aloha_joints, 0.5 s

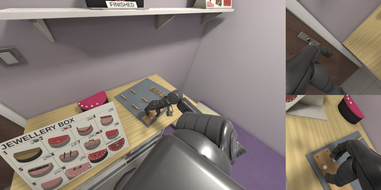R joints -33 34 38 127 68 -75 -32, 259 -391 67, 0 0 -100, 88 47 0, 41, tips 15 19 124, 24 74 125, 6 75 125, -10 40 66, -21 39 60. L joints 86 40 -57 45 82 -74 -27, 657 377 281, -1 0 -100, -89 45 1, 96, tips 15 13 123, 23 -104 125, 6 -106 126, -10 -40 66, -21 -39 59. Torso joints 314. Base. Head -47 43. Camera 59 -61 629, 48 -54 -70, -73 -68 2
[1.500, 0.691, -0.999, 0.777, 1.427, -1.293, -0.469, 1.00, 0.015, 0.013, 0.123, 0.023, -0.104, 0.125, 0.006, -0.106, 0.126, -0.010, -0.040, 0.066, -0.021, -0.039, 0.059, -0.574, 0.600, 0.667, 2.219, 1.183, -1.305, -0.559, 0.42, 0.015, 0.019, 0.124, 0.024, 0.074, 0.125, 0.006, 0.075, 0.125, -0.010, 0.040, 0.066, -0.021, 0.039, 0.060, 0.314, 0.000, 0.000, 0.000, -0.826, 0.755]

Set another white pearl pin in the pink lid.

[1.499, 0.691, -0.999, 0.777, 1.427, -1.293, -0.469, 1.00, 0.015, 0.013, 0.123, 0.023, -0.105, 0.125, 0.006, -0.106, 0.126, -0.010, -0.040, 0.066, -0.021, -0.039, 0.059, -0.577, 0.589, 0.655, 2.211, 1.172, -1.292, -0.572, 0.19, 0.015, 0.031, 0.125, 0.024, 0.062, 0.126, 0.006, 0.063, 0.125, -0.010, 0.040, 0.066, -0.021, 0.039, 0.060, 0.314, 0.000, 0.000, 0.000, -0.825, 0.755]
